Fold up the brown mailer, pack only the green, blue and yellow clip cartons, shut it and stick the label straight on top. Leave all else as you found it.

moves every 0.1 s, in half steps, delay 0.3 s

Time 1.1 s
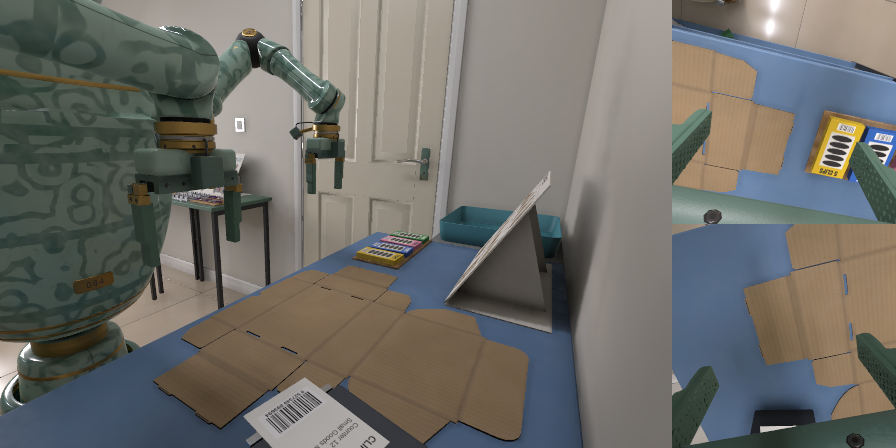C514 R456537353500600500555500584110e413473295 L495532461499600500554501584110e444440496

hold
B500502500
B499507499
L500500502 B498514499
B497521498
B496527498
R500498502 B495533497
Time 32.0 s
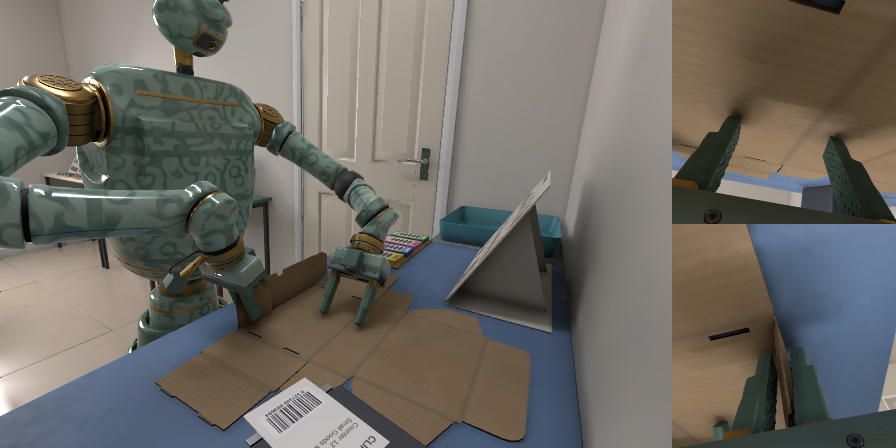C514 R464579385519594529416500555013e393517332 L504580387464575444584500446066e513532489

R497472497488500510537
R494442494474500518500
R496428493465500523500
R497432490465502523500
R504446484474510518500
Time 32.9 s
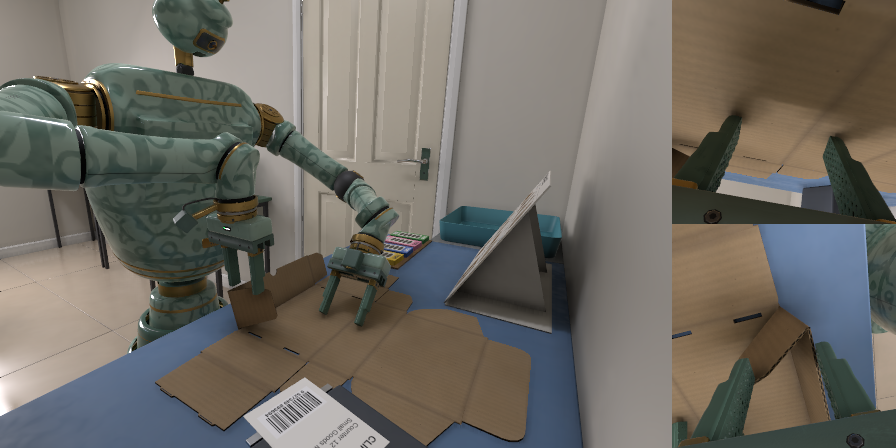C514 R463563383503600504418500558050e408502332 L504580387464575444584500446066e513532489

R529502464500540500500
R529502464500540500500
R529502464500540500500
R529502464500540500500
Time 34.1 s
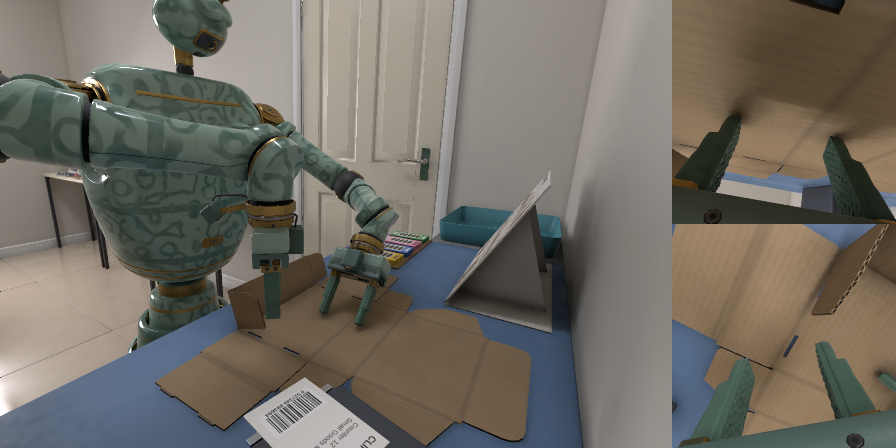C514 R479562361499600501489499599050e414496334 L504580387464575444584500446066e513532489

R522532457500536485500
R520538456500536481500
R519542459502536480500
R517542459502536480500
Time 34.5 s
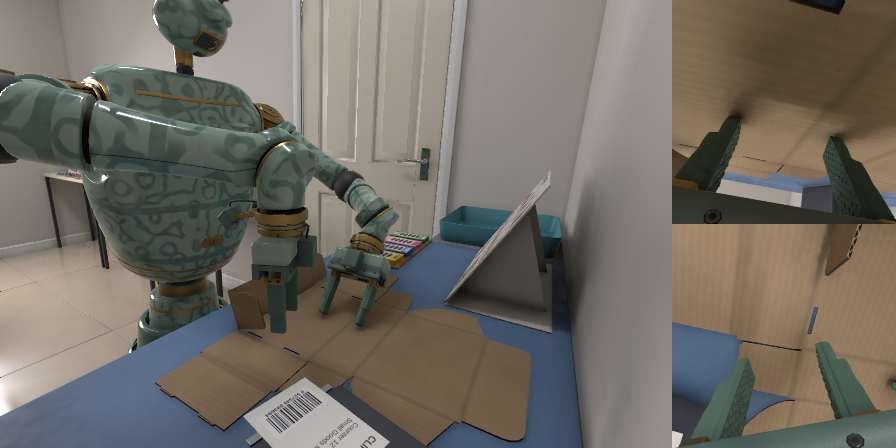C514 R484564354502600501518499598050e415496335 L504580387464575444584500446066e513532489

R515544462500534481500
R511552469500528485500
R509556481500516492500
R506544492501508496500
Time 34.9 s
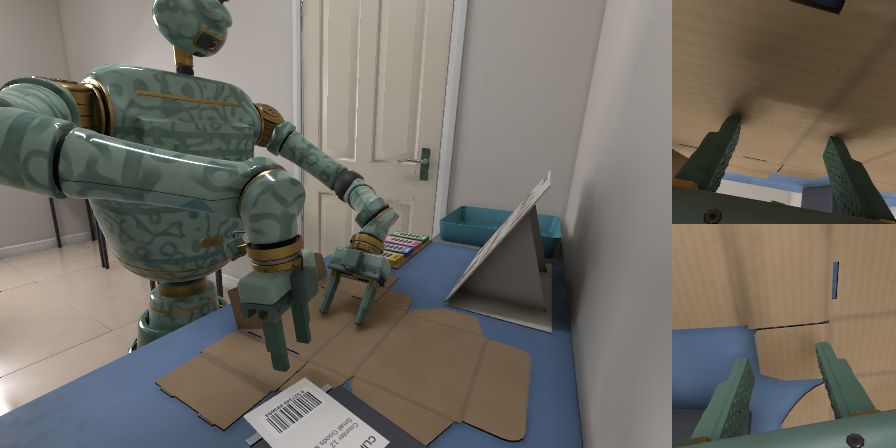C514 R488572346515599499543494590050e411502333 L504580387464575444584500446066e513532489

R501526497
R499518498499500498500
hold
hold
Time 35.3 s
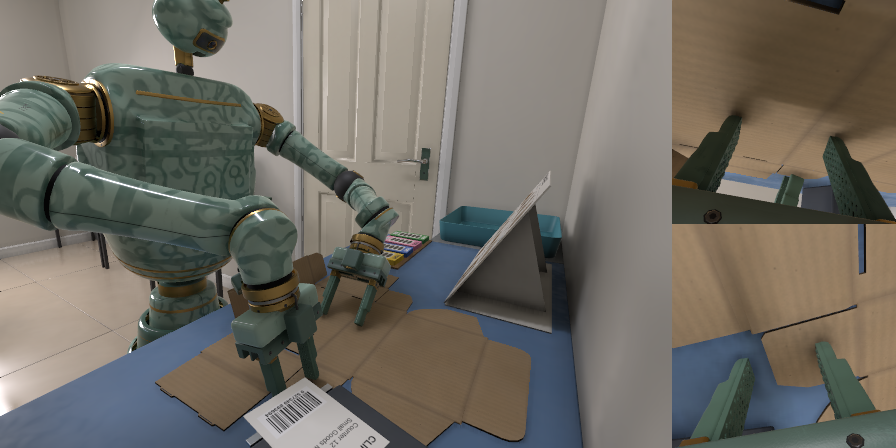C514 R490582341521598497555491583050e410508334 L504580387464575444584500446066e513532489

R508514512
R515510522
R517510526
R516508524
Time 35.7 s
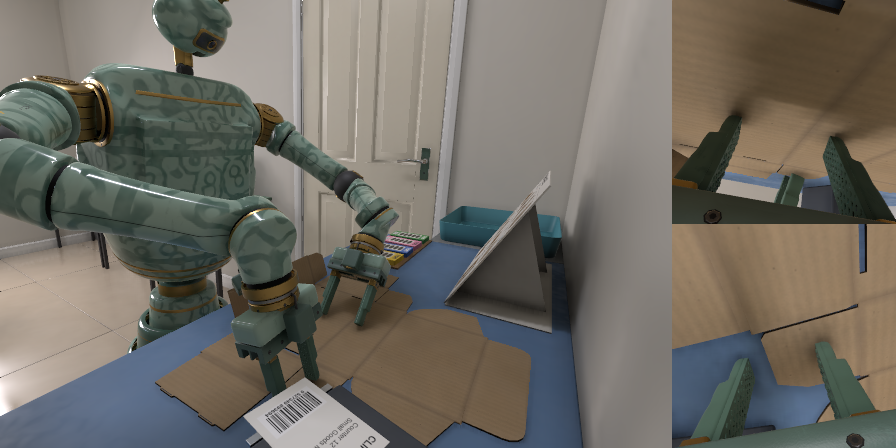C514 R490582341522597495555492583050e410508334 L504580387464575444584500446066e513532489

R512500517
R507492510
R507478510
R510468514504498499500
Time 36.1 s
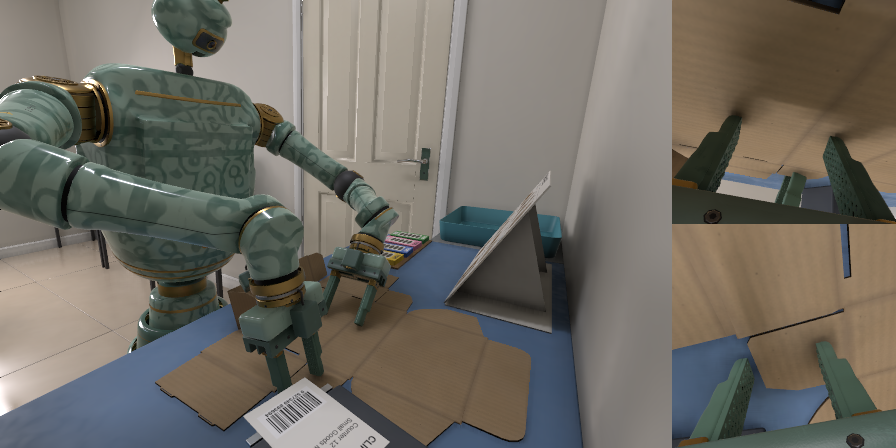C514 R491582344521598494555493583051e412508335 L504580387465575444584500446066e513532489

R512464519507498502500
R516464524511496507500
R520470530511496509500
R523474535511496509500
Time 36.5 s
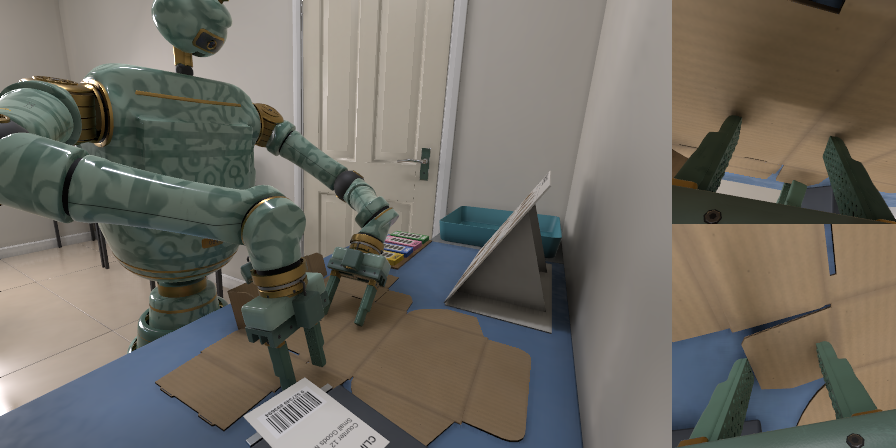C514 R492578344521598495555493583051e412506335 L504580387465575444584500446066e513532489

R524478538511498509500
R528484542513498508500
R529490546522496504500
R531494545532496494500
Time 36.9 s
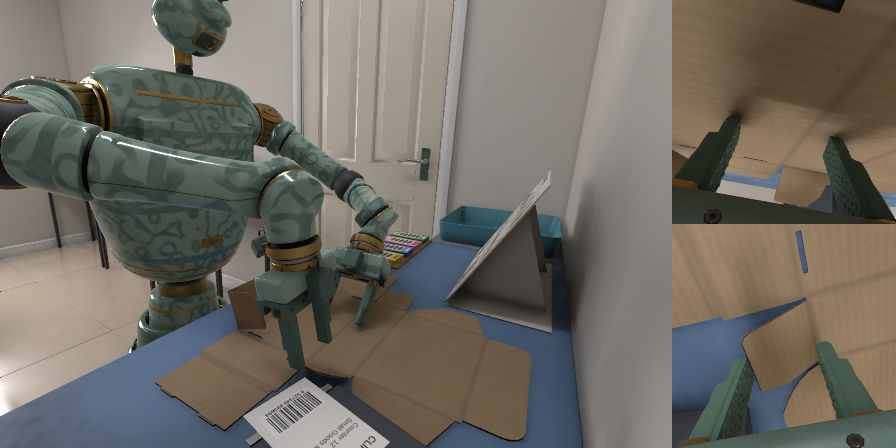C514 R494570348513599500555493583052e418502337 L504580387465575444584500446066e513532489

R531502545536498487500
R530510543534498481500
R527518540533500479500
R525524534531500480500
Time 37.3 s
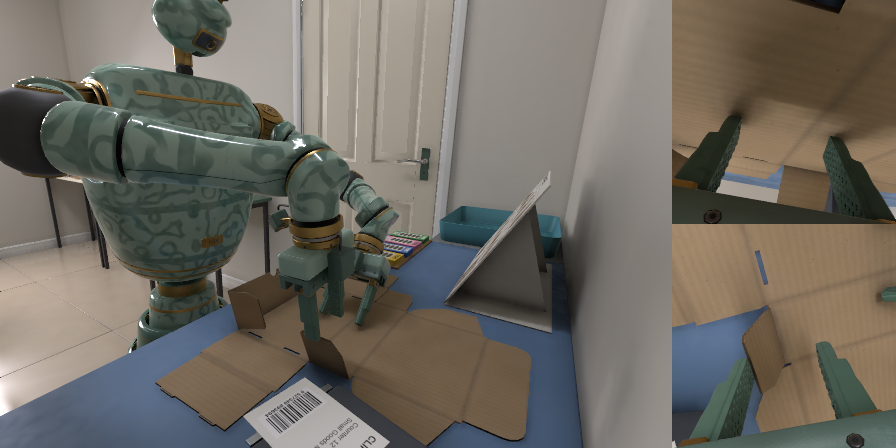C514 R499564355509599512554485583050e423500340 L504580387465575444584500446066e513532489

R522530531530500480500
R523520535530500480500
R519524528519500488500
R515532522
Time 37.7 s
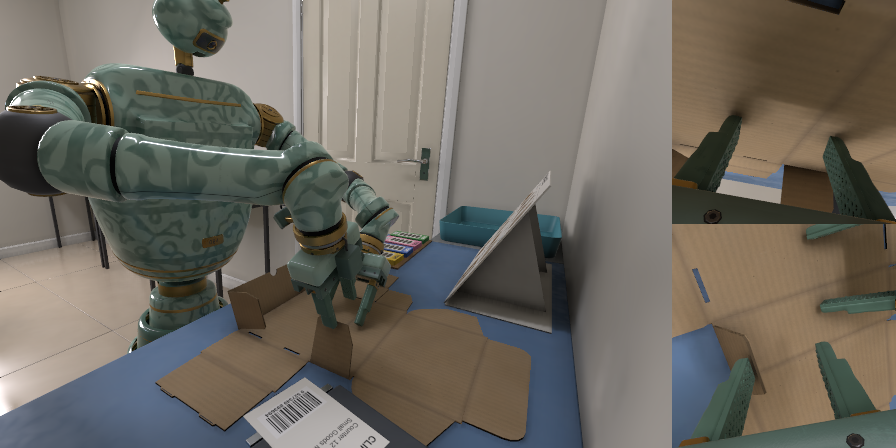C514 R504565363521592533551461577050e422506340 L504580387464575444584500446066e513532489

R510538514e510514514
R504538505
R500536500
R499532498
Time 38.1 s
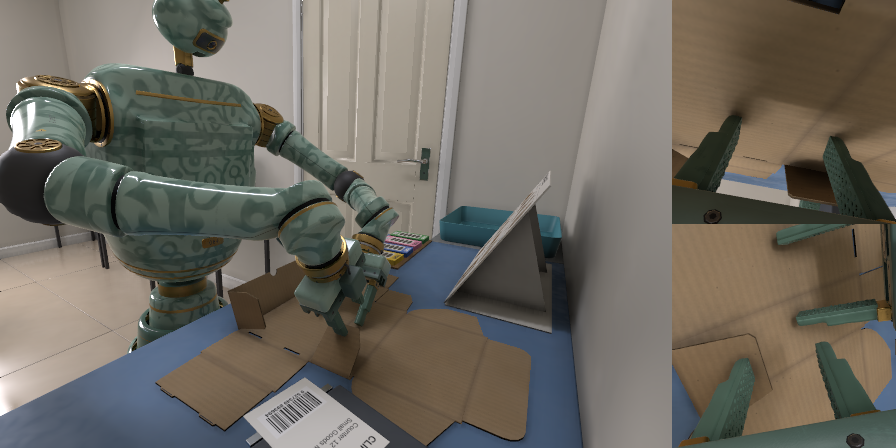C514 R508570369529584545547447570050e421514343 L504580387465575444584500446066e513532489

R501520497
hold
hold
R499470498
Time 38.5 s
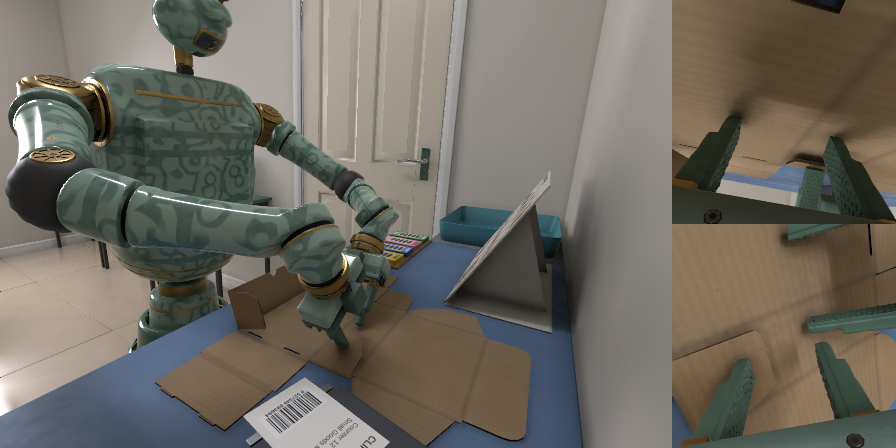C514 R509576370529584545547446570049e422516344 L504580387465575444584500446066e513532489

R496428495498500501500
R481418485491500505500
R456444472483498512500 L498520501
R438474461474498517500 L498502501
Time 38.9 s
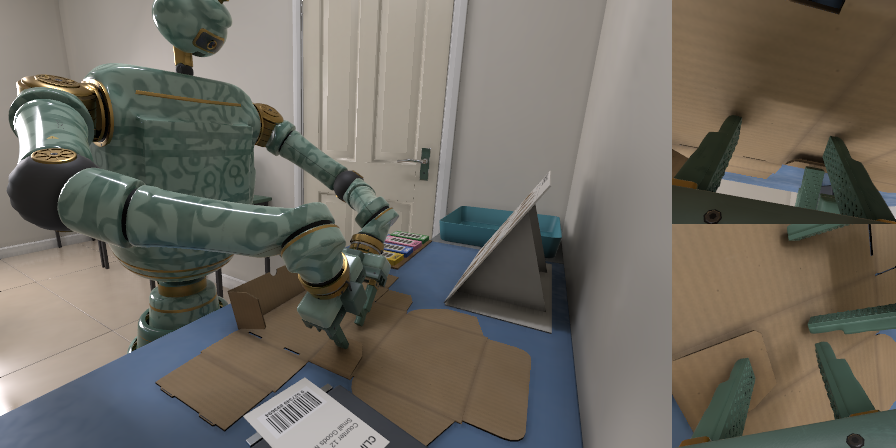C514 R508575370528585545547447571050e422515344 L504580387464575444584500446066e513532489

R424492452469500520500 L494484502505502496500
R418500450465500523500 L479478507515502489500
R416500451466500525500 L463482516526502482500
R416504451466500525500 L454490521533500479500
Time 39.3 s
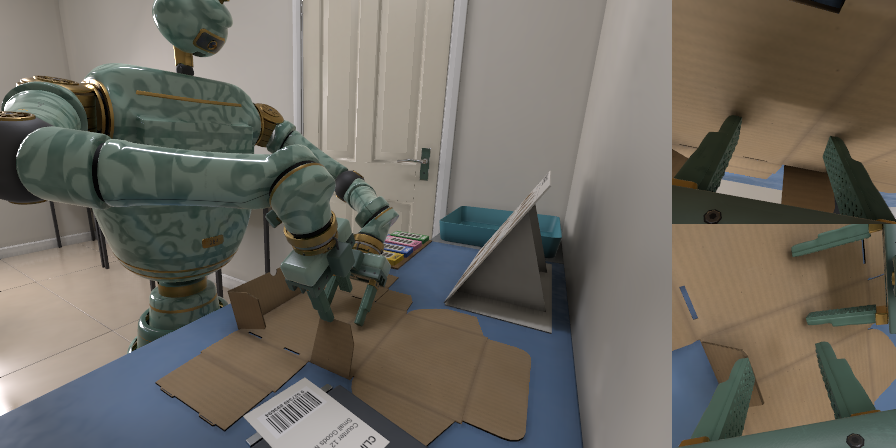C514 R501562365523591535550458576050e417505337 L504580387465575445584500446066e513532489

R418510452469500522500 L458498519533500479500
R416524451479498515500e452486479 L465512517528502483500
R413540449493498504500e425506475 L475528514519502488500
R411554448504500499500 L486536509510500493500
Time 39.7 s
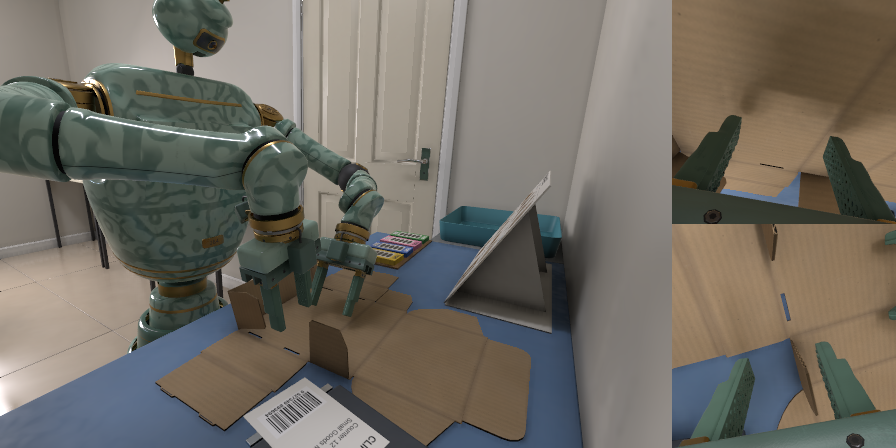C514 R484563355508599512555486583050e410498333 L497577389473586458584500446066e516525485

R416560453508500498500 L495532504
R434566464508500498500
R457568476506500498500 L499522503
R481550487 L499522503502502499500
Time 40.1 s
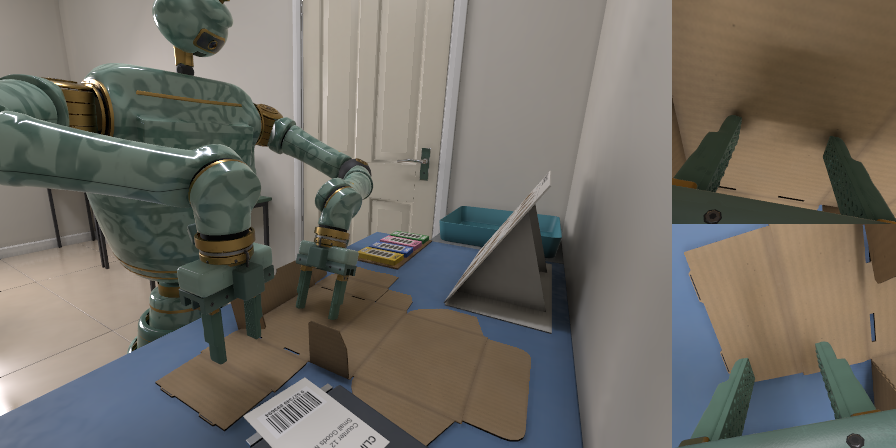C514 R466570345503600504555495584050e396498328 L492581392482594471584499445067e515523480

R494528495
hold
hold
R507512508502500499500
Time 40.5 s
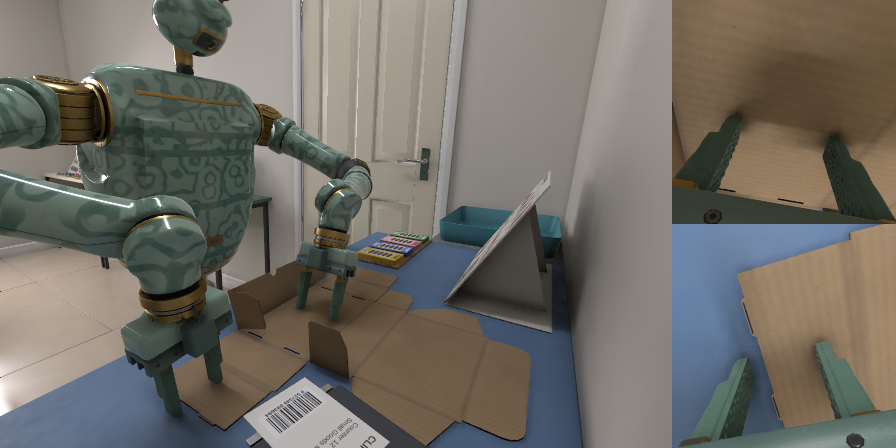C514 R456582339504600508554491583050e386504327 L492581392481594471584500446066e515523479

R512510517
R515510522
R516508524
R515500521
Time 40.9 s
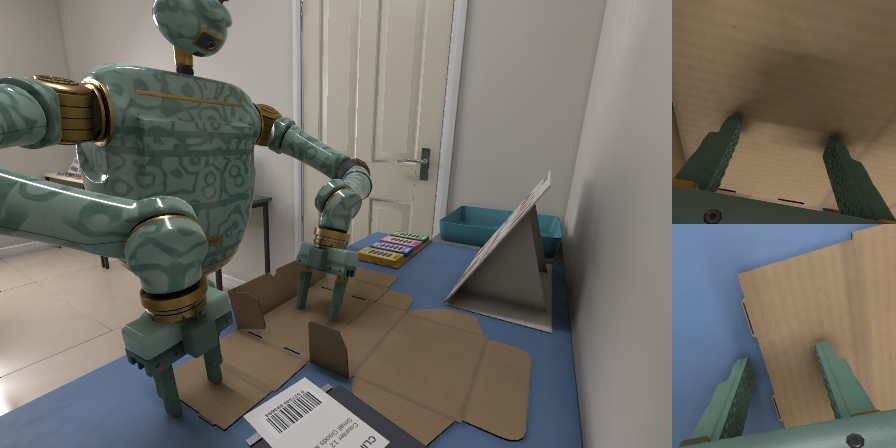C514 R456582339504600507554492584051e387504327 L492581392481594471584500445066e515523479

R511492515
R510478512
R513466515
R515462521
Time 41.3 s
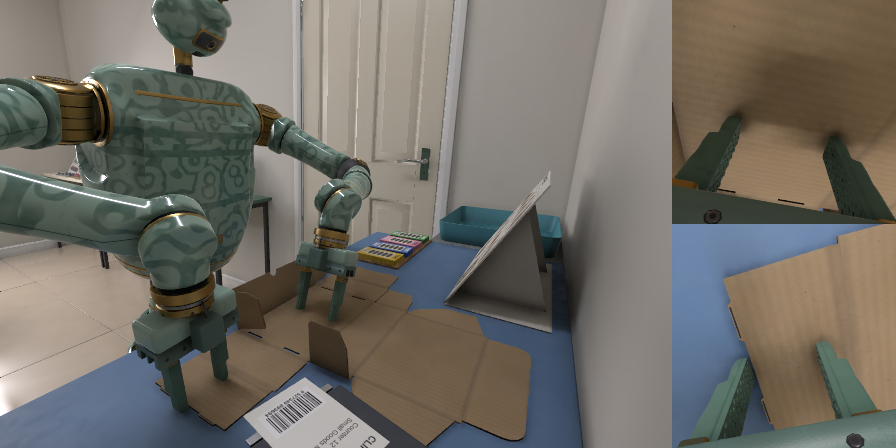C514 R458582342503600506555493583051e389504328 L492581392482594472584500445066e515523479

R518464526
R522466529
R525468534
R527474540
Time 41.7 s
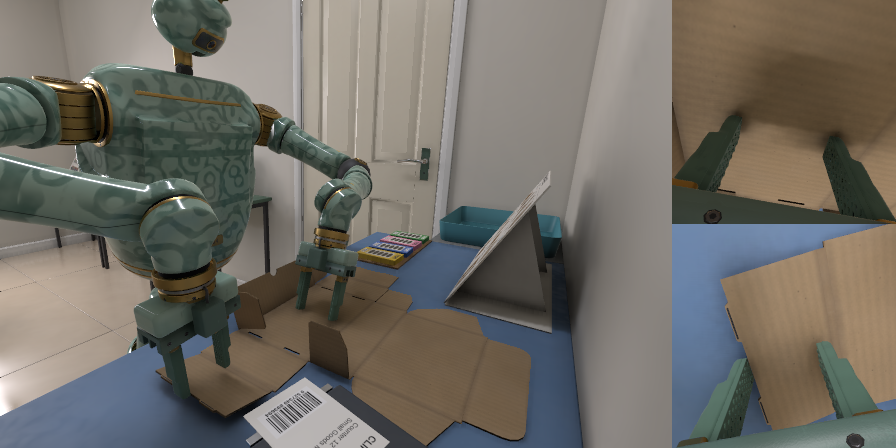C514 R458577343504600506555493583052e389502327 L492581392482594472584500445066e515523479

R530480543
R531490545
R531498547
R531506547
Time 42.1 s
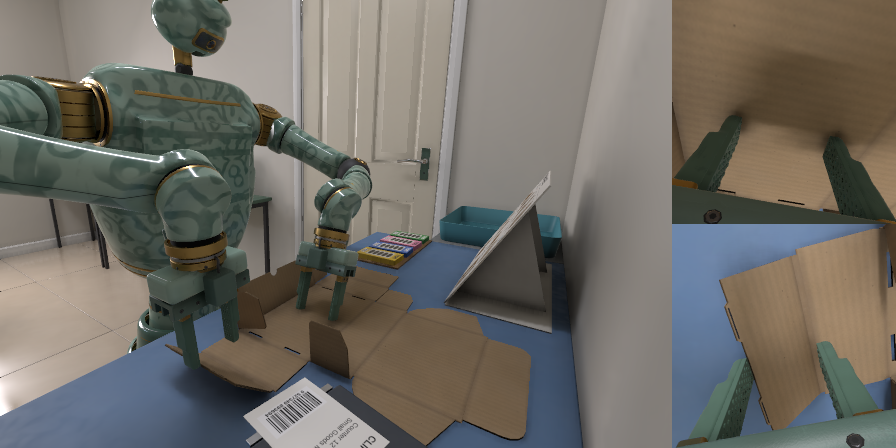C514 R461569347503600506555493583052e392498327 L492581392482594472584500445066e515523479

R526512538
R503504501
R476498457
R460510431
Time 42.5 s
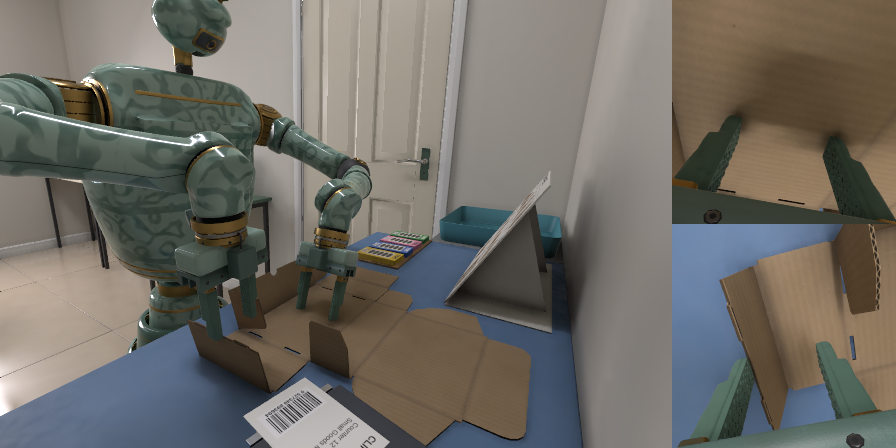C514 R466565355503600506555493583051e398496328 L492581392482594472584500445066e515523479

R457532428
R466564445
R483578472
R504550505
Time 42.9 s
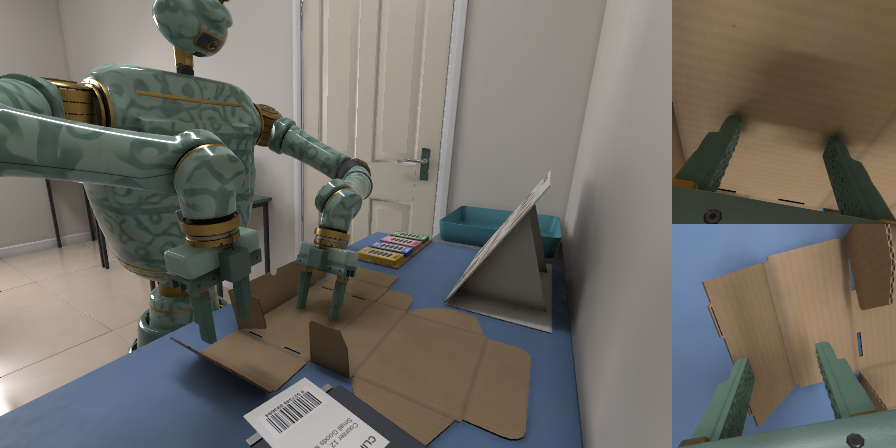C514 R463565349504600508554491583050e392497327 L492581392481594472584500445066e515523479

R520510530
R530486543e535488504
R528486544498500501490
R520492530493500504500
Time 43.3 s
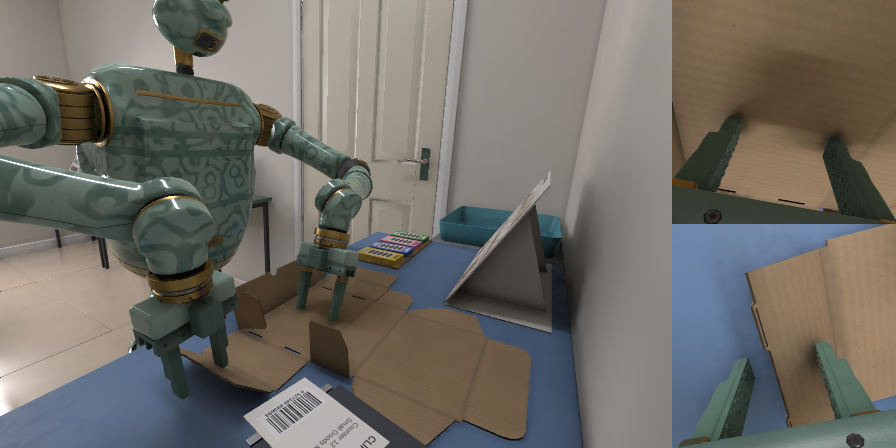C514 R458578343504600508554491583050e388503327 L492581392482594472584500445066e515523479

R509502510486500509500
R504504499488500508500
hold
hold
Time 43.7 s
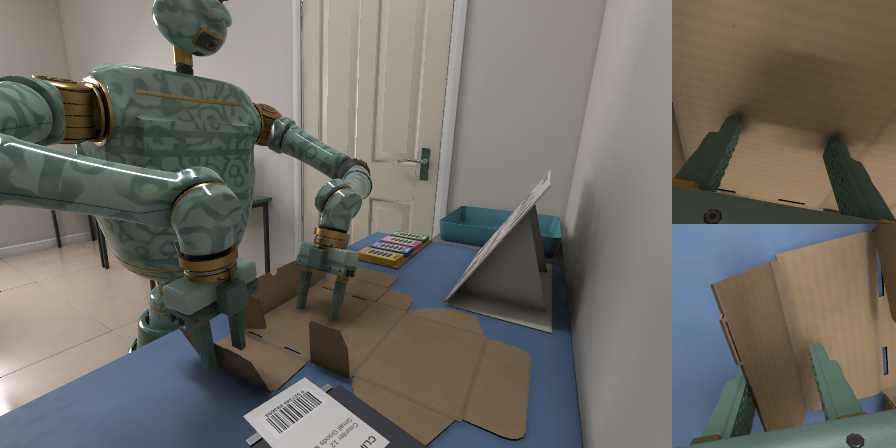C514 R463575350503600506554493584040e395501328 L492581392482594472584500445066e515523479

R500500500500500500460
hold
hold
hold
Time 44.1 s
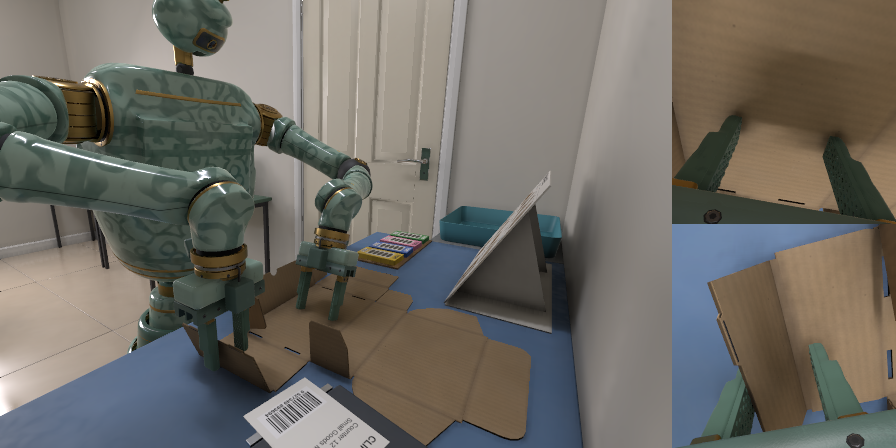C514 R464576350500600500555500584040e398500329 L492581392482594472584500445066e515523479

R499498496
R502480499
R504458505
R510448512
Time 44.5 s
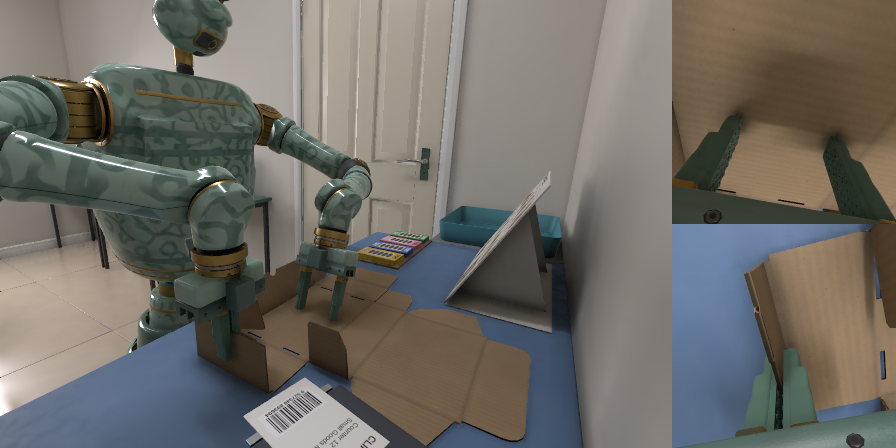C514 R464575351500600501554499584002e398500329 L492581392481594471584500445066e515523479

R514450519
R519454528
R523458533
R526466538502500499500
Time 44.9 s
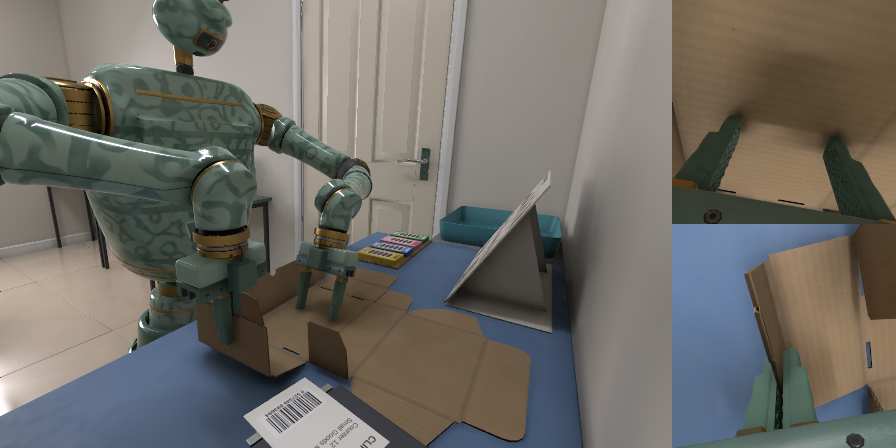C514 R465568352500600500554500584002e399497328 L492581392481594471584500445066e515523479

R530472543
R534482548
R531492547
R522500531
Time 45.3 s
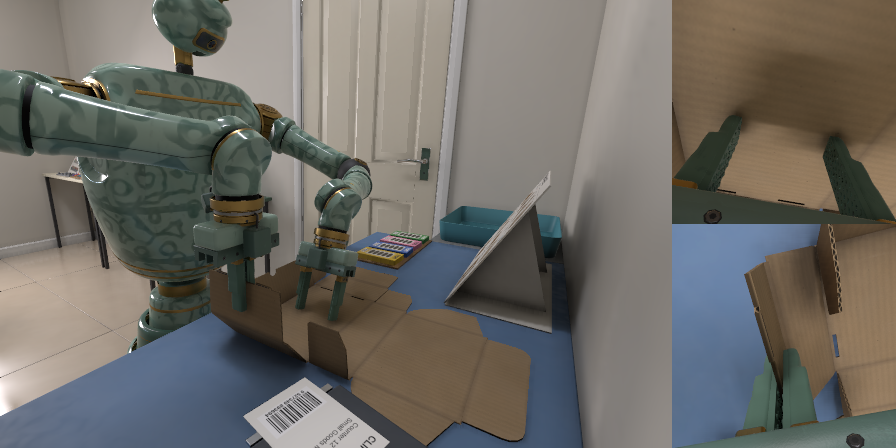C514 R469559358499600500554501584002e405491330 L492581392481594472584500445066e515523479

hold
hold
hold
R502506499502500499518
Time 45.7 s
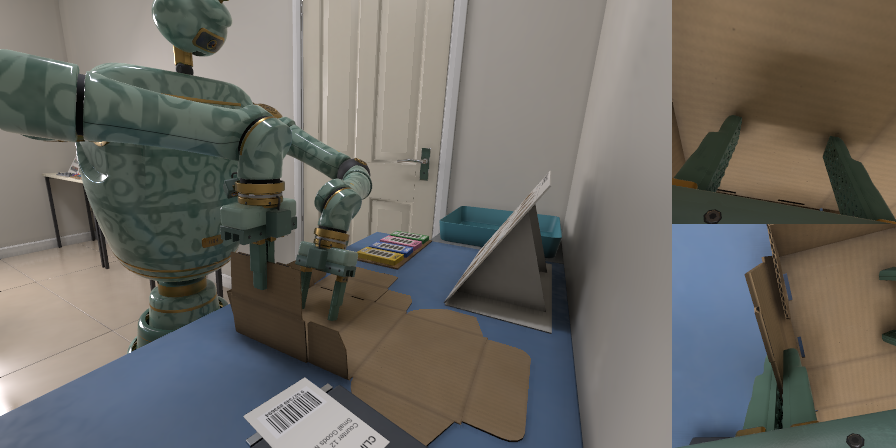C514 R474556367499600500554501584002e412489333 L492581392481594472584500445066e515523479

hold
hold
hold
R502476499500500500540 L499508503
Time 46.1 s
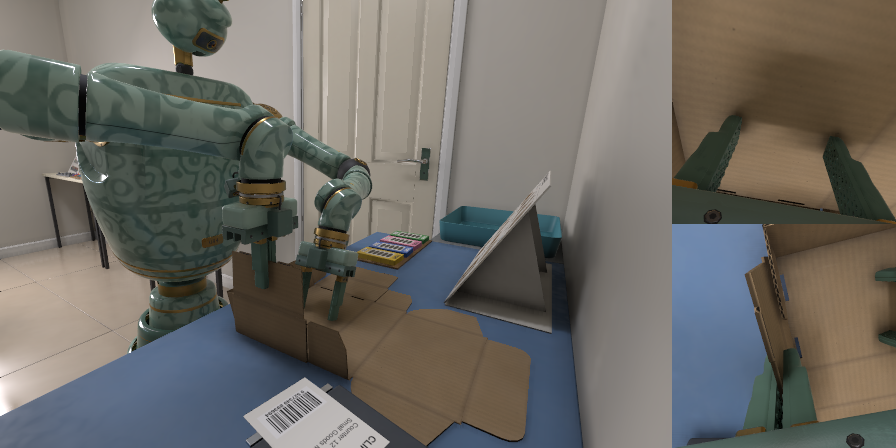C514 R474556367500600500554500584011e412489333 L492581392481594472584500445066e515523479

R501432496 L498484501
R514426517500500500540 L507458517
R536468554500500500540 L522436545
R556514581500500500520 L534434569
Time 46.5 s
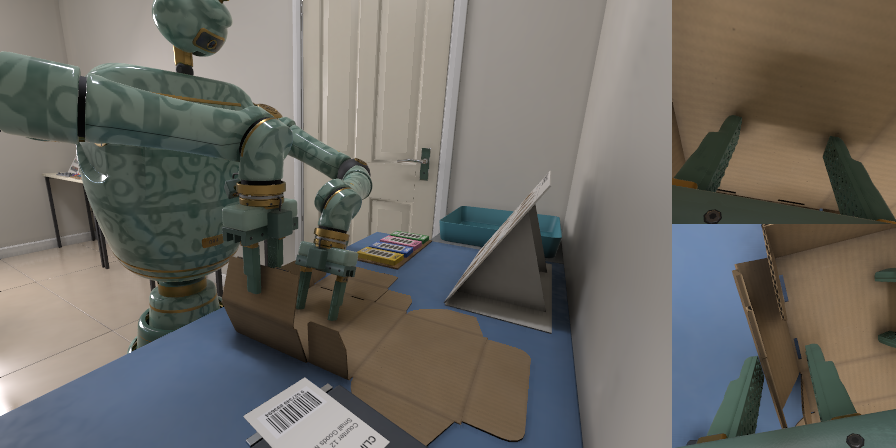C514 R475555367500600501554500584050e412488333 L492581392481594472584500445066e515523479

R565536587 L540434574
R558552580500500500500 L524438572
R547572569 L498446574
R536592554500500500500 L477464580
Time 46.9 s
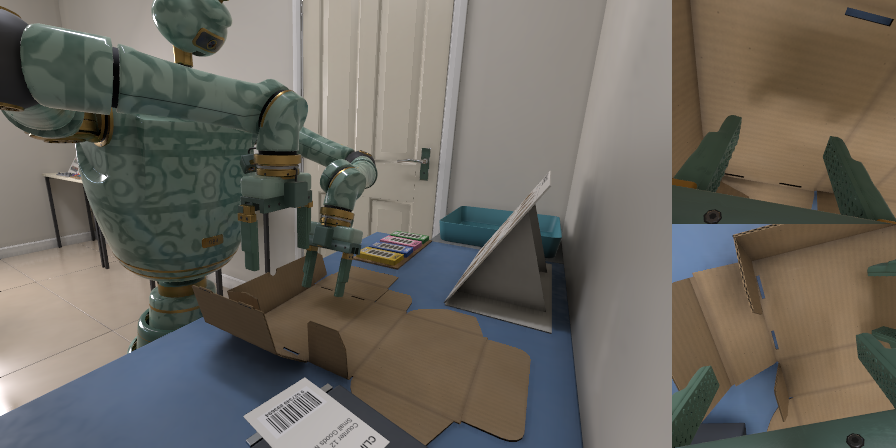C514 R481547376500600501554499584110e421483338 L496571400482594472584499445066e520517487

R524606538 L463482589
R514606525497500499500 L456496595501500502500
R507594515 L453498598
R502572508 L453498598
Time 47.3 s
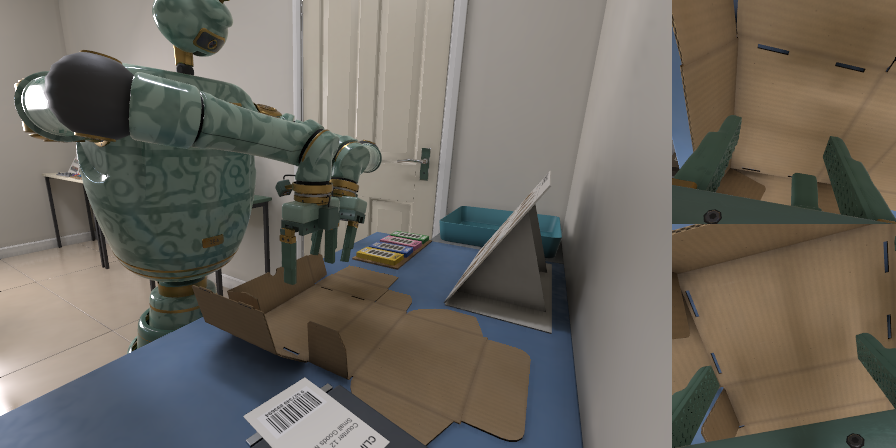C514 R492561390499600500554500584110e435492349 L497560416482594471584499445066e524510502

R501546502 L453500598
R500524500 L459516584
R497520499 L468544566
R497524499 L483574539
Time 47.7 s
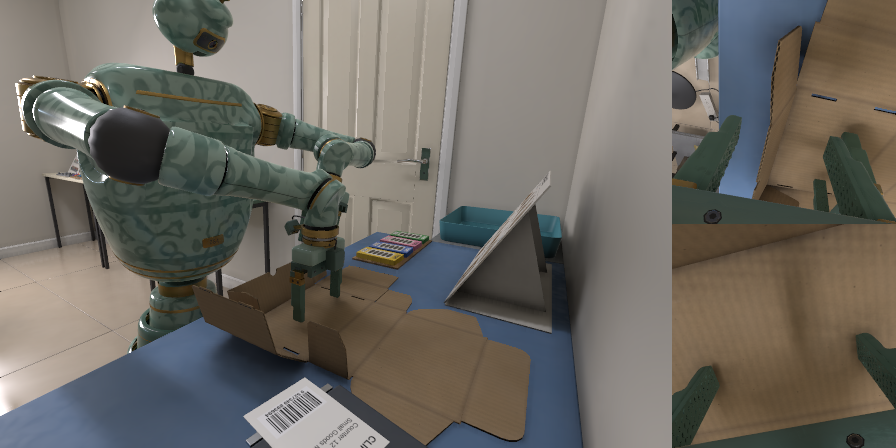C514 R494580394498600499554501584110e438504355 L488559436482594471584499445066e522508521

L497594516
L516578491
L538540474
L552512459
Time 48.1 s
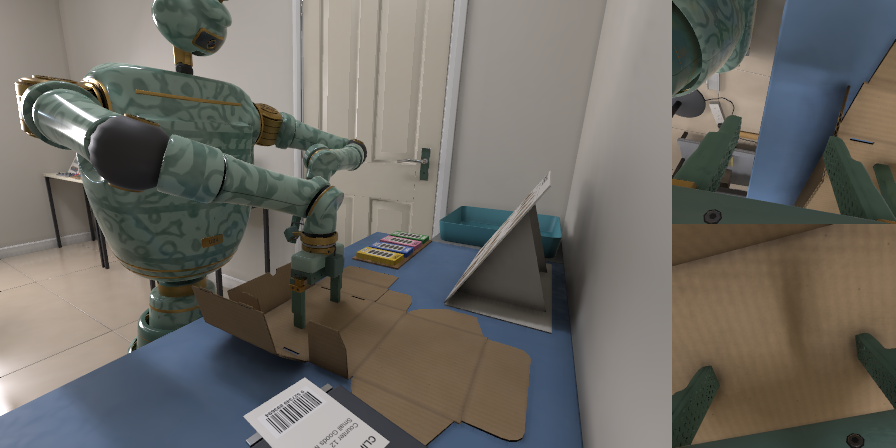C514 R494582394500600499554500584109e438505355 L482567450482594471584500445066e517511533

L555514447
L544510440
L531498438
L515496435
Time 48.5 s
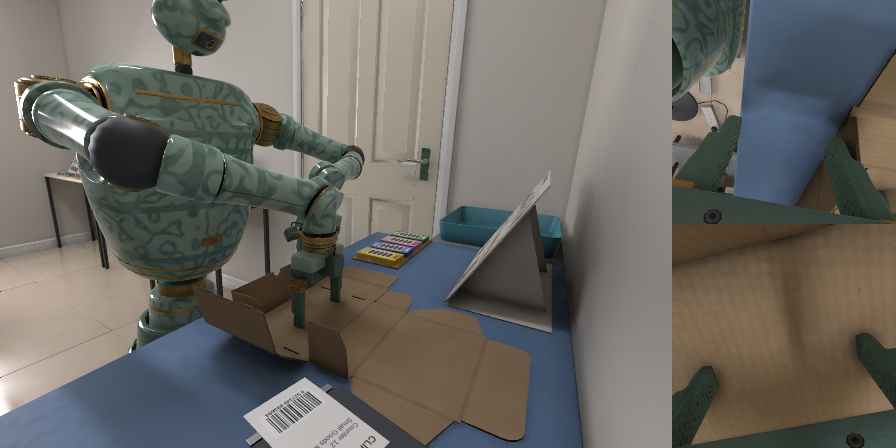C514 R494582394500600499554500584109e438506356 L488576446483594470584498445066e516515531

L496498432
L476498436
L463500442
L466500458
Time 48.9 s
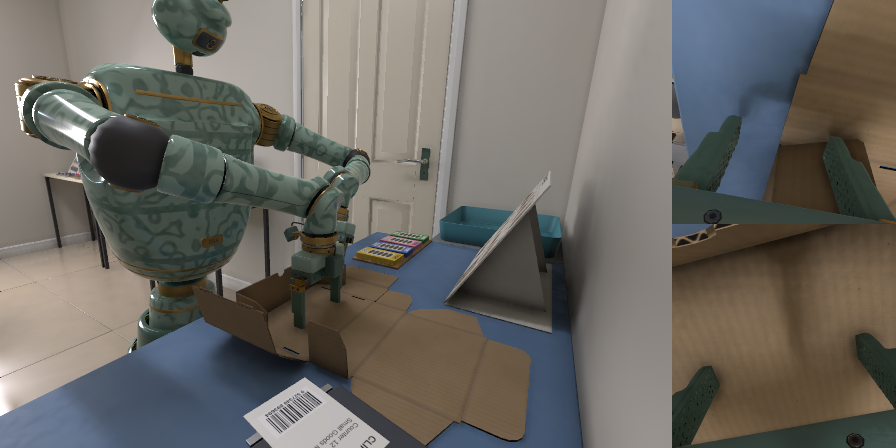C514 R494582394500600500554500584109e438506355 L494578433481594472583500445066e519518519

L483500480
L496500495
hold
L502500499500500500460
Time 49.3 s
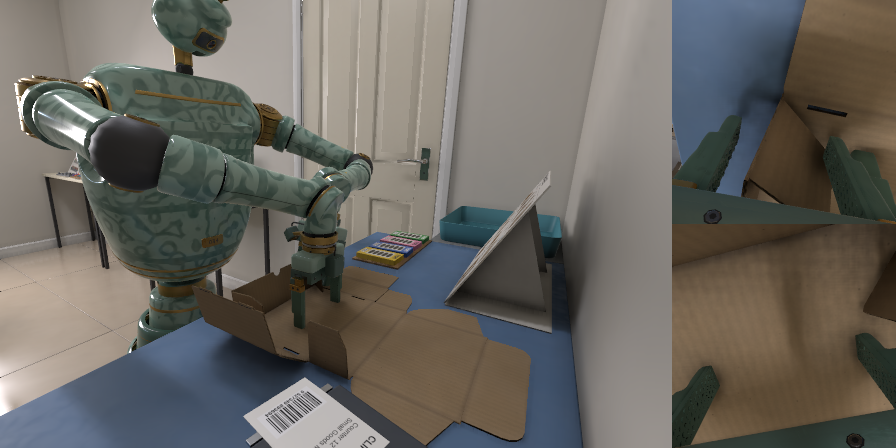C514 R494582394500600500554500584109e438505355 L488578421481594472584500445066e520520506

L502500499500500500460
L502502499500500500464
L502502499
hold
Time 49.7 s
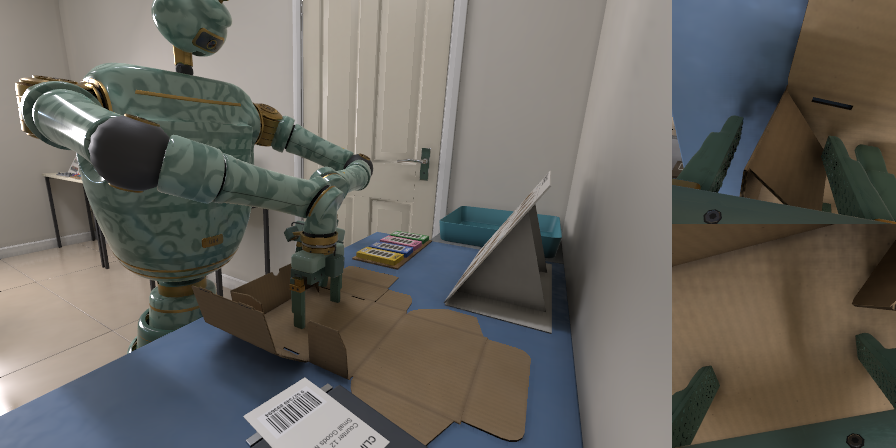C514 R494582394500600500554500584109e438505355 L487577421482594471584500445049e520521505

hold
hold
hold
hold
